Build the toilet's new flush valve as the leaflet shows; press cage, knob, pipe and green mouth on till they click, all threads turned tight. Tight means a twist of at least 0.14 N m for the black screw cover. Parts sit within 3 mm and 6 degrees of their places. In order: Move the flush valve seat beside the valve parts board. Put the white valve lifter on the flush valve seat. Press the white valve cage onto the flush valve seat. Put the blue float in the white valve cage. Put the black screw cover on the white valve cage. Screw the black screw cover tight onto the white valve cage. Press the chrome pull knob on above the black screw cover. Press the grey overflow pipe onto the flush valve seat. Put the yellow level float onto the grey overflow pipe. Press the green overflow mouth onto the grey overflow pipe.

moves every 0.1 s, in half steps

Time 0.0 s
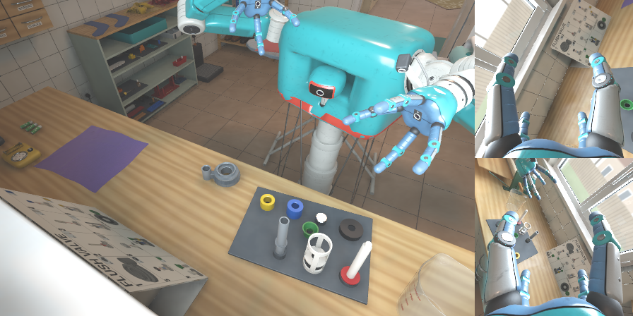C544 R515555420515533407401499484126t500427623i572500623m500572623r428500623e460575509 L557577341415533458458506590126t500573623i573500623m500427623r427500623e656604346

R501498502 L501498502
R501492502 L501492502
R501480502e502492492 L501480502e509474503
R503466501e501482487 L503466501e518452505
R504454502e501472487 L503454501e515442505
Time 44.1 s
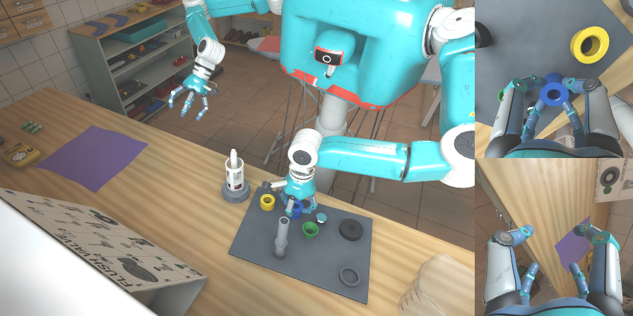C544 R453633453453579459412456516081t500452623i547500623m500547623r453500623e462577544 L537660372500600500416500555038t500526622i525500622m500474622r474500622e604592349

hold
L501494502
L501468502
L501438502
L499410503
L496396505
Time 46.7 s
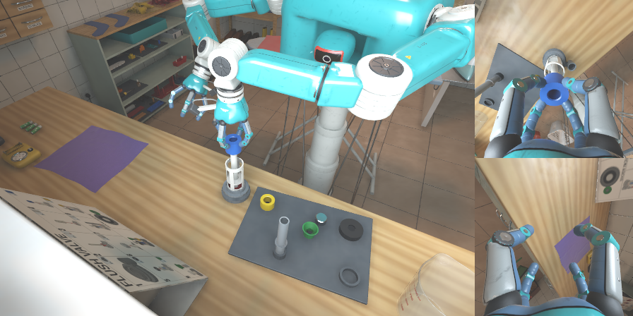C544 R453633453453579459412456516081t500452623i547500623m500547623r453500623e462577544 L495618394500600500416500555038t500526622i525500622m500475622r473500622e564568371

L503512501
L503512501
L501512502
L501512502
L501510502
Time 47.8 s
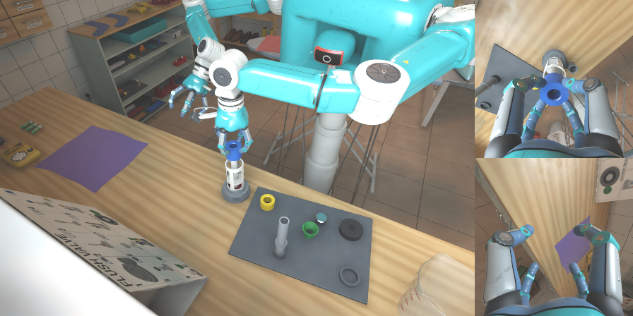C544 R453633453453579459412456516081t500452623i547500623m500547623r453500623e462577544 L495624394500600500416500555038t500526622i525500622m500475622r473500622e564571371

L501538502
L500536500
L501530502
L501524502
L502522499
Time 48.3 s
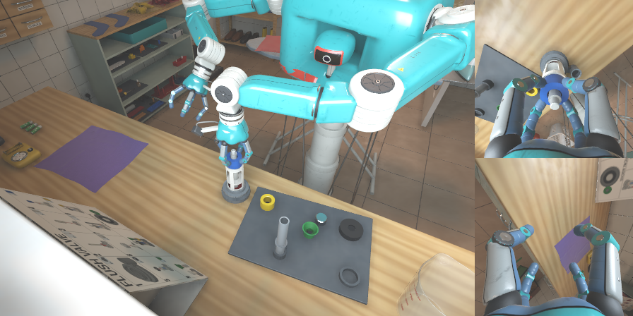C544 R453633453453579459412456516081t500452623i547500623m500547623r453500623e462577544 L495633394500600500416500555038t500526622i525500622m500475622r473500622e564576372

L502520499
L501510502
hold
Li486501495r514501495
hold
Rt500504500i496500500m500496500r505500500 Lt500493497i489501496m500510497r510501496
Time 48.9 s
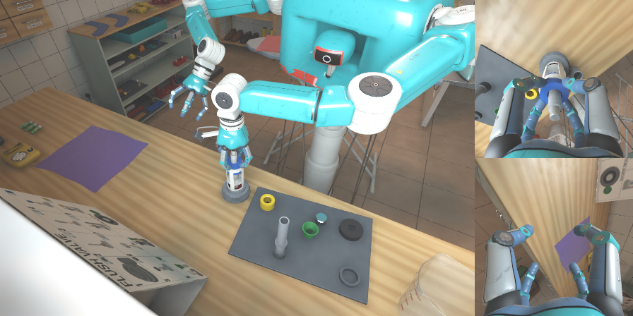C544 R453633453453579459412456516081t500453623i547500623m500547623r453500623e462577544 L495637394500600500416500555038t500526622i525500623m500475622r474500622e564578373

Rt500505500i495500500m500495500 Lt500498499i496500499m500503499r504500499
Rt500505500m500495500r505500500 L501494502t500501500i501500500m500499500r499500500
Rt500505500i495500500m500495500r505500500 Lt500502500i502500500m500498500r498500500
Rt500505499i493500499m500493499r507500499 L503494501t500503500i503500500m500497500r497500500
Rt500502500i497500500m500498500r502500500 L503494501t500504500i504500500m500496500r496500500
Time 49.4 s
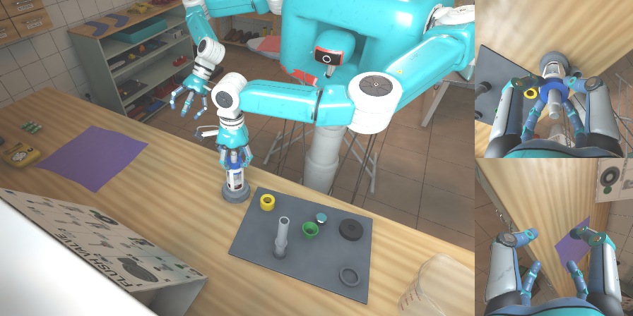C544 R453633453453579459412456516065t500460623i539500623m500539623r461500622e462577544 L495636394500600500416500555044t500529622i527500623m500472623r471500623e564577373

Rt500506499i491500499m500491499r509500499 L501490502t500512500i513500500m500488500r488500500
Rt500500501i501500501m500501501r499500501 L501468502t500519500i521500500m500480500r480500500
Rt500499500i502500500 L503440501t500520500i522500500m500479500r480500500
L512410497498498501500m500485500r486500500e508466483
Rm500502500 L527396490498496504500e521460467
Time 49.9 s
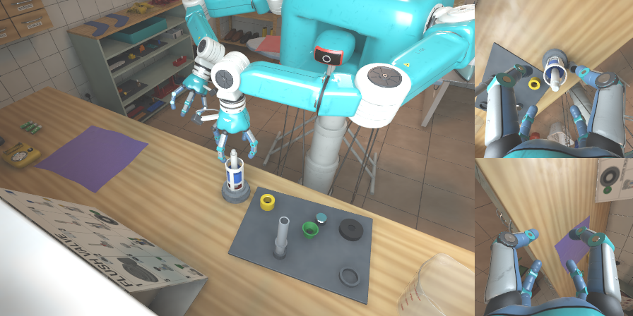C544 R453633453453579459412456516065t500461623i539500623m500539623r461500623e462577544 L496621393499600499416499554088t500551623i551500623m500449623r449500623e565572371

L552426478497490514500
L576466467495484525500
L594490458494478530500
L606494455493476533500
L615498454492474529500
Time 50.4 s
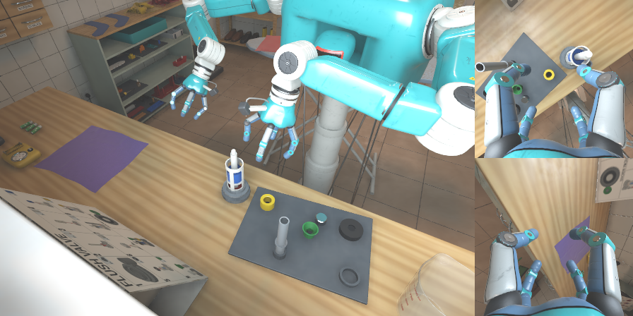C544 R453633453454579459412456516066t500460623i540500623m500539623r461500623e462577544 L519614382474596491410479538091t500552623i553500623m500448623r448500623e589571350

L617498453496474512500
L615498449501474497500
L612498449505474492500
L615498446508474487500
L614498447513476480500
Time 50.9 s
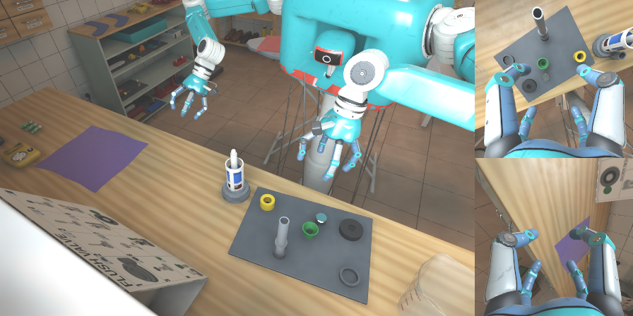C544 R453633453454579459412456516066t500460623i540500623m500539623r461500623e462577544 L547614368478597488403481517091t500552623i553500623m500448623r448500623e622569340

L612500449519474474500
L604508451520474472500
R508502495502496499500 L585522459516478477500
R532512479503484501500 L554544472510488486500
R557522463504470502500 L523564487
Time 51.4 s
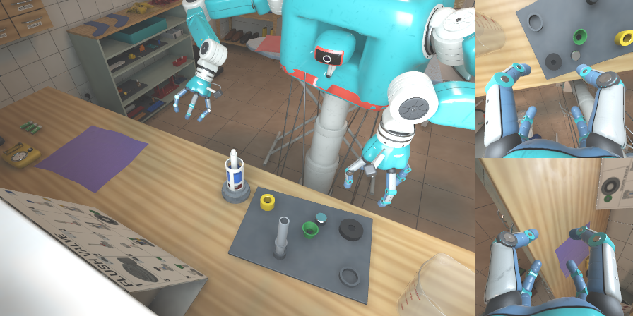C544 R458635450457579457411456508066t500460623i540500623m500539623r461500623e462578542 L572622356500600500400500495091t500552623i553500623m500448623r448500623e643565341

R579534449506458501500 L507574496500500500500
R592540440505450504500e499534443 L500574500
R599542436503448505500e502536437 L500574500
R599542436500448507500e506538436 L501574502
R598542438497448507500 L501574502
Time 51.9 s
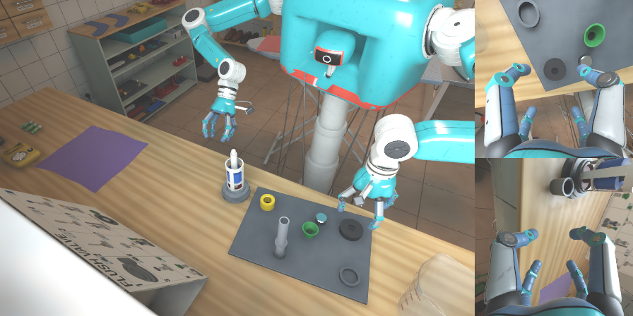C544 R483647433477579443419452466066t500460623i540500623m500539623r461500623e462588527 L572643356500600500400500495091t500552623i553500623m500448623r448500623e643575342

R590538444495452508500 L500570500
R572530456495462508500 L500562500
R548518471496476505500 L503546501
R523506487498488501500 L501522502
R506500498
